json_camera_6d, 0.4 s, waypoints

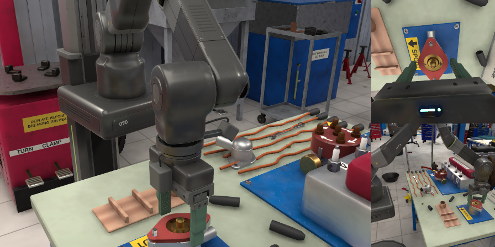R -9 159 613, -1 92 40, 56 33 -76, 83. Camera 465, 1 -92 -39
{"arm": {"position": [-0.009, 0.159, 0.613], "rotation": [0.825, -0.219, 0.521, 0.565, 0.331, -0.756], "gripper": 0.083}}

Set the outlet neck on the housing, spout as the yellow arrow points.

{"arm": {"position": [-0.009, 0.156, 0.611], "rotation": [0.825, -0.218, 0.521, 0.565, 0.330, -0.756], "gripper": 0.083}}
